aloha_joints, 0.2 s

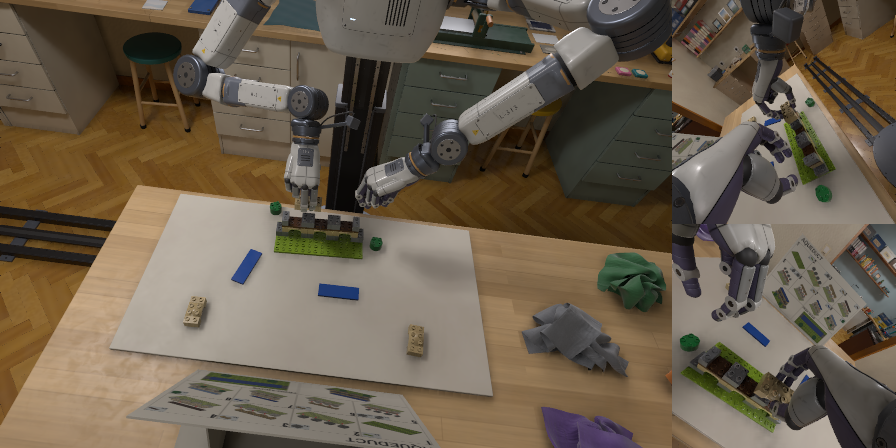R joints 16 37 -56 130 1 -85 59, 399 -107 137, 2 -2 -100, 100 9 2, 26, tips 15 24 124, 23 66 125, 6 65 125, -10 43 56, -22 42 51. L joints 107 26 -145 115 62 -3 23, 410 51 174, 0 -2 -100, -13 99 -2, 25, tips 15 -27 124, 24 -67 126, 6 -66 125, -10 -40 66, -21 -39 60. Torso joints 856. Base. Camera 1040 -44 851, -63 1 -78, -9 99 9
[1.864, 0.451, -2.534, 2.014, 1.085, -0.054, 0.404, 0.26, 0.015, -0.027, 0.124, 0.024, -0.067, 0.126, 0.006, -0.066, 0.125, -0.010, -0.040, 0.066, -0.021, -0.039, 0.060, 0.287, 0.644, -0.986, 2.261, 0.020, -1.491, 1.025, 0.27, 0.015, 0.024, 0.124, 0.023, 0.066, 0.125, 0.006, 0.065, 0.125, -0.010, 0.043, 0.056, -0.022, 0.042, 0.051, 0.856, 0.000, 0.000, 0.000]

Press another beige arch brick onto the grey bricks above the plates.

[1.891, 0.479, -2.562, 2.026, 1.479, -0.039, 0.002, 0.26, 0.015, -0.027, 0.124, 0.023, -0.067, 0.126, 0.006, -0.066, 0.125, -0.010, -0.040, 0.066, -0.021, -0.039, 0.060, 0.304, 0.596, -1.005, 2.236, -0.001, -1.505, 1.018, 0.12, 0.018, 0.054, 0.114, 0.022, 0.052, 0.121, 0.006, 0.050, 0.120, -0.010, 0.044, 0.056, -0.022, 0.042, 0.051, 0.855, 0.000, 0.000, 0.000]
